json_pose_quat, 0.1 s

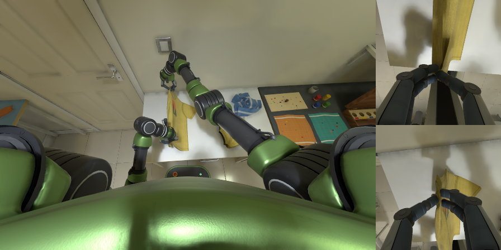R 683 127 970, 0 0 -100, 6 -100 0, 0, tips 0 -7 141, 12 10 145, -12 10 145. L 303 105 970, 0 0 -100, 6 -100 0, 0, tips 0 4 141, 12 -8 145, -12 -8 145. Base. Head 0 66. Camera 93 1 1668, 40 0 -91, 0 -100 0
{"right": {"position": [0.683, 0.127, 0.970], "rotation": [0.001, -1.000, -0.029, 0.001], "gripper": 0.000, "thumb": [0.000, -0.007, 0.141], "index": [0.012, 0.010, 0.145], "middle": [-0.012, 0.010, 0.145]}, "left": {"position": [0.303, 0.105, 0.970], "rotation": [0.000, -1.000, -0.029, 0.000], "gripper": 0.000, "thumb": [0.000, 0.004, 0.141], "index": [0.012, -0.008, 0.145], "middle": [-0.012, -0.008, 0.145]}, "base": [0.000, 0.000, 0.000], "head": [-0.001, 1.152]}

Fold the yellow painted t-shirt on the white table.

{"right": {"position": [0.683, 0.127, 0.998], "thumb": [0.000, 0.010, 0.132], "index": [0.012, -0.006, 0.138], "middle": [-0.012, -0.006, 0.137]}, "left": {"position": [0.303, 0.105, 0.998], "thumb": [0.000, -0.012, 0.132], "index": [0.012, 0.008, 0.137], "middle": [-0.012, 0.009, 0.137]}}
